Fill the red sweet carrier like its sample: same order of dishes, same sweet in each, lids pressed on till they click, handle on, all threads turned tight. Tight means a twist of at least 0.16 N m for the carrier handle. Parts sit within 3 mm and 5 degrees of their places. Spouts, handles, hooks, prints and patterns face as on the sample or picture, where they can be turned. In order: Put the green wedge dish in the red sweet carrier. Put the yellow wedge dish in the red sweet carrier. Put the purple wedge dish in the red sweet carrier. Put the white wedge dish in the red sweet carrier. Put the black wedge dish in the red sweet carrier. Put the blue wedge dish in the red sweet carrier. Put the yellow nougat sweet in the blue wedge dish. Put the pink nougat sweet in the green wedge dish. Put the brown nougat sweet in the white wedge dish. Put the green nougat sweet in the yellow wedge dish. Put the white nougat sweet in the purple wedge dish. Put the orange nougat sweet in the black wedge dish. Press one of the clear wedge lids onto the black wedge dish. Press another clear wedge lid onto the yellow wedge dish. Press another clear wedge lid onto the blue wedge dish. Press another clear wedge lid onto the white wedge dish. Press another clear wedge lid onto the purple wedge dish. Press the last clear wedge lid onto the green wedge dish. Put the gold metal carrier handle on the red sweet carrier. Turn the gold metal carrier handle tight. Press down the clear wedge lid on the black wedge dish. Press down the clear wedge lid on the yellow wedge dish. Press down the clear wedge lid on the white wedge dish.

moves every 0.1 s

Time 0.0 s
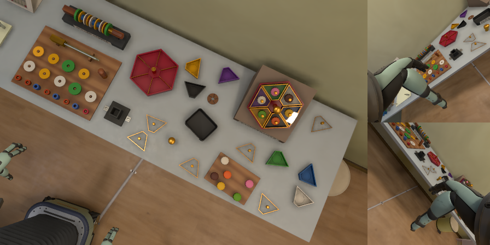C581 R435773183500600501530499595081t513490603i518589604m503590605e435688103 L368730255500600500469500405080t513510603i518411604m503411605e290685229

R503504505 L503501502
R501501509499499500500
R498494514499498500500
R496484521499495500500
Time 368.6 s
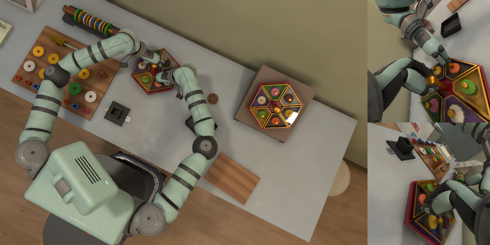C581 R480803343499600501405499531000t513530604i513548606m505537563e520752268 L471793360500600500402500518023t514478604i519443605m503442605e383757335

L500499499501517500500t501478492
Ri499503500 L500499499501515500500t500476491i498518494m501511497
L499499499500511501500t499472489i499521493m501511496
L499499499500507501500t498471488i500522492
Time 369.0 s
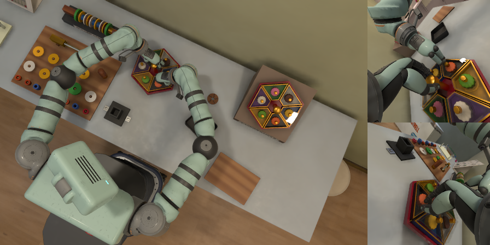C581 R480803343499600501405499531000t513530604i513548605m505537563e520752268 L471793361500600500408500539022t518477604i517442605m502443605e389757334

L499499499500505500500t497472488
L499499499500506500500t496472488
L500499499500506500500
Rt501500501i499502501 L500499499500505500500
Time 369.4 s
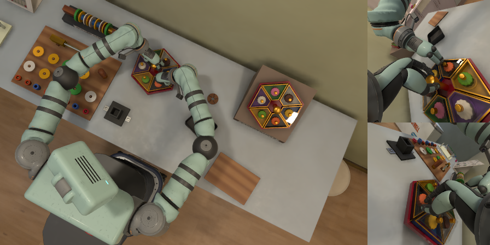C581 R480803343499600501405499531000t513530604i513549605m505537563e520752268 L471793360500600500411500546020t518477604i521445605m502443605e391757333

L500499500500505501500t495472488i496519492m502512495
L500499500500506501500
L500499500500506500500
L500499500500505500500t494472488i498519493
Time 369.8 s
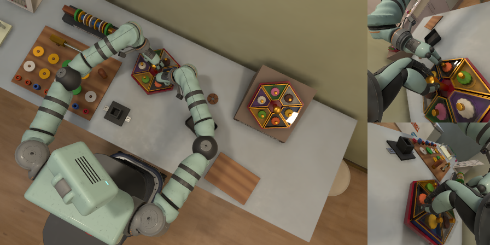C581 R480803343500600501405499531000t513531605i513549606m505537563e520752268 L471793360500600500415500553020t518477604i518445605m502443605e394756332

L500499500500503500500
Lt493472488
Rt501498500
Lt492472488
Lt495479493i500515495m502509497
Lt497493498i500505499m501503499
Lt500501500i500499500m500499500
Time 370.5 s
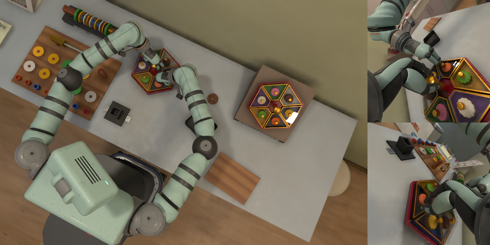C581 R480803343499600501405499531000t513530604i513548605m505537563e520752268 L471793360500600500417500555022t519478604i518444605m502443605e395756332

Li499499500
Lt499501500i499498500m500498500
Lt499502500i499498500m500498500
Ri499503501 Lt498506500i500495500m500494500
Lt495507500i500494500m501494500
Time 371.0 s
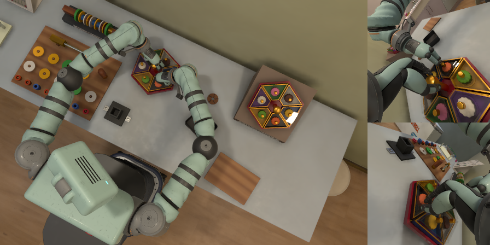C581 R480803343499600501405499531000t513530604i513548605m505537563e520752268 L471793360500600500417500555029t518481604i517440606m502439605e395756332

Rt501499501 Lt495505500i500496500m501497500
Lt496502500m501500500
Lt498500500m501501500
hold
Ri499504500
hold
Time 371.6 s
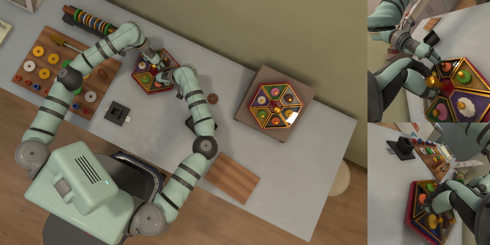C581 R480803343499600501405499531000t513530605i513548606m505537563e520752268 L471793360500600500417500555036t513485604i518436606m503436605e395756332

hold
Rt501498500
hold
L500499500
Rt501497501i500502501 L500499501
hold
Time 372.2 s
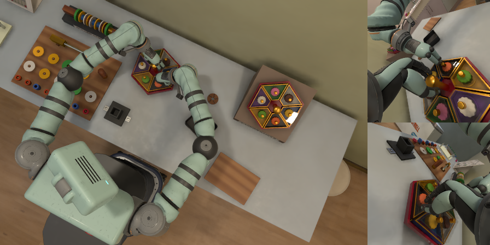C581 R480803343500600501405499531000t513531604i513549605m505537563e520752268 L471793361500600500417500555036t513485604i518436606m503436605e396756332

hold
Ri499502501
hold
L500495499
R501506499 L500488499
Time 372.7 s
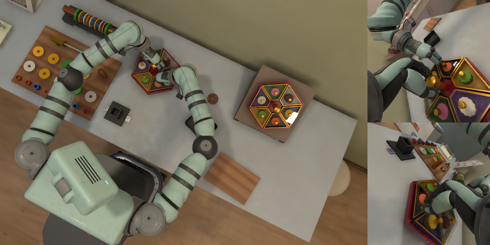C581 R480803343500600501405499531000t513530605i513548605m505537563e520752268 L471792361500600500417500555036t513485604i518436606m503436605e396756332

R500506500 L499479499500498500500
L498470499500494500500
R500506501 L496473498500486500500t499494500i500507500m500506500e482487506
Rt500498500 L493487498500478500500t499489500i500512500m500512500e470494508
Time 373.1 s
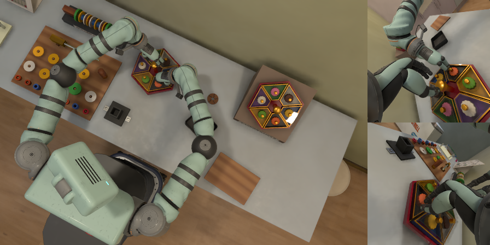C581 R480803343500600500405500531000t514529605i513548605m505537563e520752268 L470781360500600501409499541030t513482604i517439606m503439606e391750334

R500506501i499504501 L492498498500473500500t500488500i500513500m500512500
R499506501t499499500 L492501498499472500500t500490500i500507500m500506500
R500506501 L492501497499472499500t500497500i500505500m500505500
L492502497500471500500t500496500
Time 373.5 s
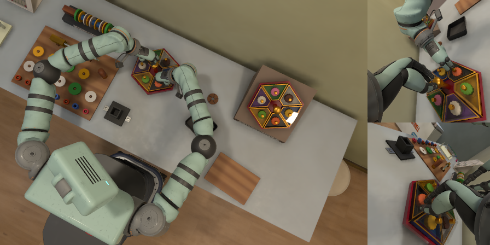C581 R480803344500600500405500531001t514528605i514547605m505537563e519752269 L466782359500600500400500499010t513472605i518450606m503449606e377749336

Rt498501500i499506501 L492502498500471500500t501494498i500507498m500504499
L493501498499472500500t500498500i500501500m500501500
Rt498502500i499507501 L493501497499472500500
Rt497502500 L493501497500471500500i500498500
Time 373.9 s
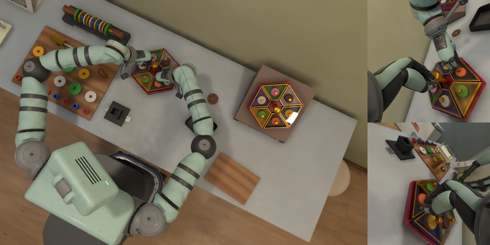C581 R480803344500600500405500531000t514529605i514548605m505537563e519752269 L463783358499600500410500457006t513470604i518452606m503451606e370744336

Rt497502500 L493501498500472500500
L493501499499475500500
Rt496501500i498506502 L494501499499481500500
L496500499500487500500
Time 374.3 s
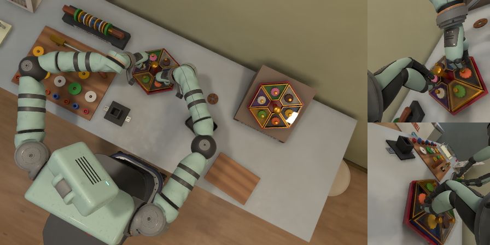C581 R480803344500600500405500531000t514530605i513548605m505537563e519752269 L460784357500600500429500430006t513470605i518452605m503451606e369740336

L498500500500492500500
Rt496502499
hold
Rt495502499i498507501 L500499500500500500500
Ri498508501
hold
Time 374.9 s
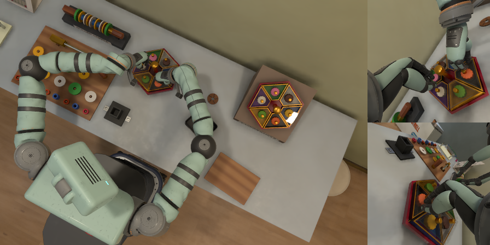C581 R480803344500600500405500531000t512530604i513547605m505537563e519752269 L460784357500600500433500426006t513470605i518452605m503451606e370740336

R500502500 L498502499
R499495500i498508502 L494506497500501500500
R499486500t498500500i498508502 L489512495500502500500
R498476499t502499500 L483519491500503500500
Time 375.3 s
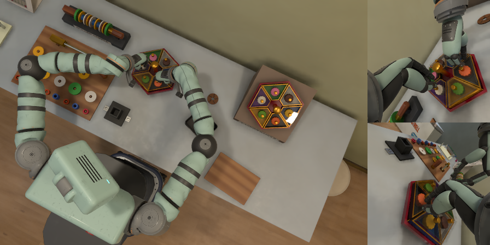C581 R480801344500600500405500531001t509531604i512553607m505537563e520751269 L458787356500600500432500427006t513470605i518452605m503451606e367741336

R499472499500502500500i499502500 L484524489500503500500
R501473502500505500500t503499501i501496499 L489528492500502500500
R504481508500511500500i501494498 L495527496
R506492515500517500500i501495499 L499523499500501500500
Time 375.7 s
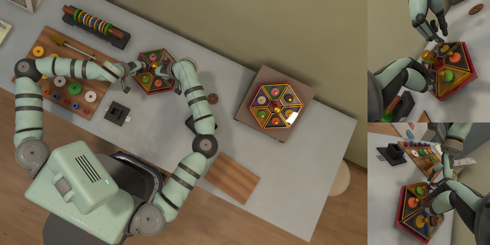C581 R480791346500600500408500539002t512530605i513552606m505537563e520745269 L453799353500600500429500429006t513470605i518452605m503451606e362747336

R507498518500520500500 L500517499
R507499519501521500500 L500510499
R506499518501521500500i500499500 L500505499
R506499518500521500500 L499505499
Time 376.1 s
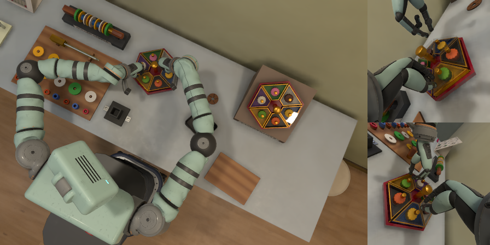C581 R483790355500600500425500566000t512530605i513549606m505537563e518743270 L453803353500600500429500430006t513470605i518452605m503451606e362750336

R508500520500521500500 L499505500m500501499
R508500520501521499500 L498505501
R507500519501521499500
R506499519500522500500 L498505501
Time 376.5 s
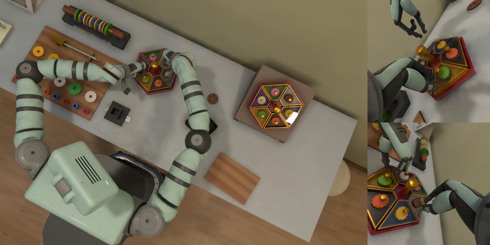C581 R487790363500600500450500586000t512530605i513549606m505537563e513741273 L453803353500600500429500430005t514469604i518452605m503451605e361750335

R505505517500519500500
R504517512501513499500 Lt498501500
R502524507501507499500
R501525502500503500500 Li500500501
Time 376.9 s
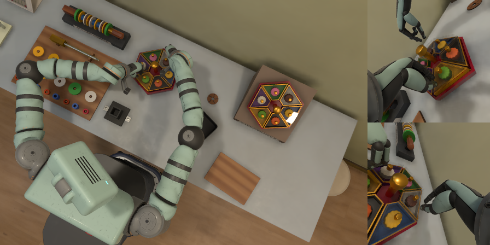C581 R489797369500600500469500595000t513530605i513549606m505537563e507744276 L452803354500600500429500430005t514470604i518452605m503451605e361750335

R500522499 Lt497501501
R500514499 Lt496501501
R499507500 L498505500
Rt500500499 Lt496501500i501498500
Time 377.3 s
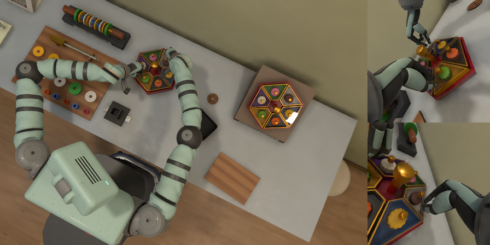C581 R489803369500600500470500595000t512529605i513548606m505537563e506748276 L452803353500600500429500430004t514469605i517452606m503451605e361750335

R499504501
R499503501t501501499 Lt495502500
R499503501
R498503501i500502500 Lt494503500
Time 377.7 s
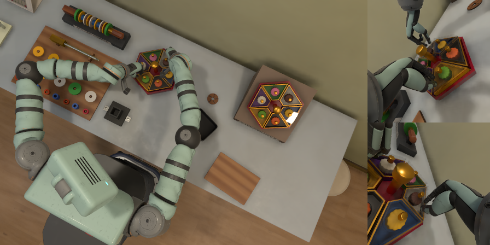C581 R489803370500600500470500595002t512528605i514547605m505537563e505749277 L452803353500600500429500430005t514469604i518451605m503451605e361750335

R498503501t501504499
Ri500503500
Rt501505499i499502500 Lt494503500
Rt501508498i500496499m500500499 Li500498501
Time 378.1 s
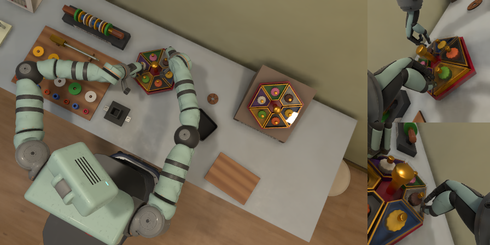C581 R488803370500600500470500595004t512527605i513549605m505537563e504749277 L452803354500600500429500430005t513469604i518452605m503451605e361750335

Rt502516495i502487495m500500497 Lt493503501
Rt503525490i504479490 Li499498501
R499503501t504523489i504482490m500500497
R499502502t503518492i503487493m500500497 L497505501
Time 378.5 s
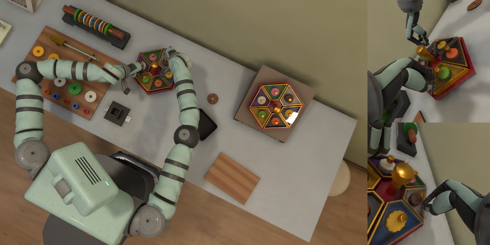C581 R488804371500600500470500595000t512534603i515540602m506537559e504749277 L452803353500600500429500430004t511469605i517452605m503451605e361750335

R499502502t503516493i502489494 Lt496504500
R499502501t501496502i499508503m500500504 L496505502
Rm500501503 Lt497505500
Rm500500504 Li500498500
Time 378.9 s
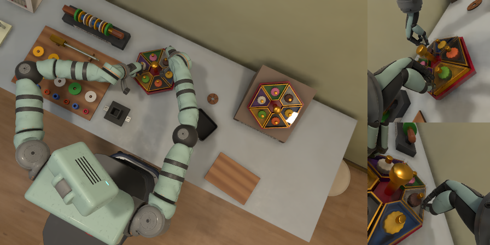C581 R488803371500600500470500595000t512533604i514545604m506537561e503749278 L452803354501600500429501430006t509471604i518452605m503451605e361750335

Rt501496501 L496505501
Rt501495501i499504501 Lt500503501
Ri499504502 L497505501t501501501i500499500
Rt500494502i498505502 Lt503493498i500505498m500502499
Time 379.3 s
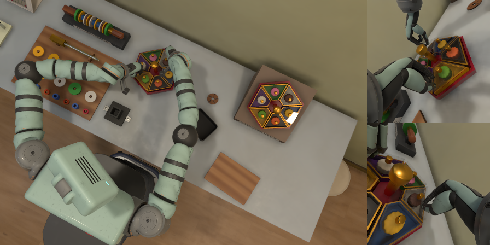C581 R488803371500600500470500595000t512532604i514545605m506536563e503749278 L451803354501600500429501430006t511470604i518450605m503452605e360750335

Rt501494502i498506502 Lt504486495i499510496m500505498
R499503500 L498505501t503483494i499512496
Ri498507502 Lt503485494
R499504500t501495501i498507501 Lt500506503i501494503m500496502
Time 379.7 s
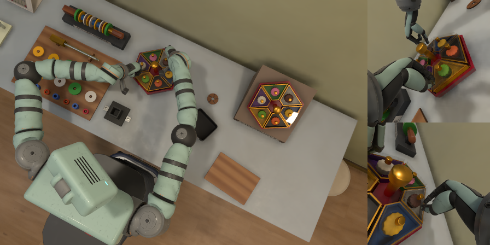C581 R488803372500600500470500595000t512530605i514547605m506536563e502750278 L451804353500600500429500430000t512464602i517457603m503456603e360750335

Lt501508503
Ri498508501 L500504501t501509503
Rt502496501 Lt501509502i500495501
R500500499t502497501 L500499500t501510502i500495501
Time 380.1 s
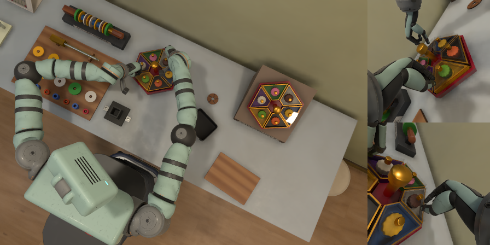C581 R488803372500600500470500595001t512529605i513549605m506537563e501750278 L451803354500600500429500430000t513466603i518454604m503452605e360750335

Li500494501
R500500499 L500500500t500509502i500495501
hold
Rt500499500i499503501 Li500498501
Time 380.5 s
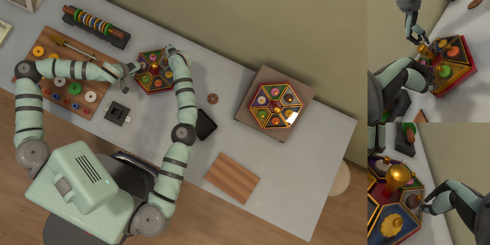C581 R488803372500600500470500595004t513528605i513551606m506537563e501749278 L451803354500600500429500430011t513474605i518450605m503452605e360750335

Rt501500500i499502501 Lt500502501
R499496497t500501500i499501501 L500495499t500496499
R500489497t499502500 L500487499t500495499i500500501
R500475497i500498499 L500473499t500496499i500501500
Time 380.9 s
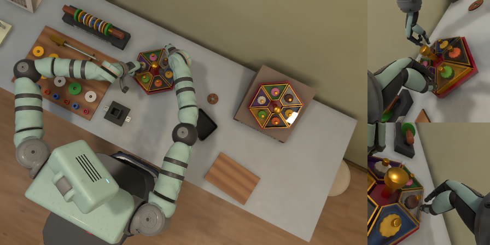C581 R488800373500600500470500595004t513529605i513553607m506537563e502748278 L451799354500600500429500430009t513472605i518449606m503452605e360749335

R500461496i500496499 L499458498i500502499
R506456488i501497499 L486453501500499500500i500502499
R515458476t500501499 L469457505500496500500m500499500
R524468465t500495499i500504499e544473472 L455470509500494500500t500505500i500494500m500494500
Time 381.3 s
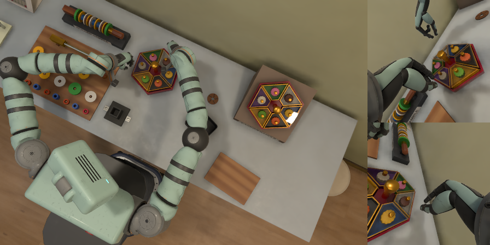C581 R492782366501600500470500595000t513530605i514549606m506537563e511737273 L442781356501600500432501427007t513471605i518451605m503451605e353738333

R531483456t500490500i499511500e548479465 L445484511500494501500t500511500i500489500m500488500
R535493452t500484500i499516500e547488459 L440492512499493501500t500516500i500484500m500484500
R536495452t500485500i500515500e541494459 L440495513499492500500t500515500i500486500m500486500
R536496452e535496459 L442497512500493501500
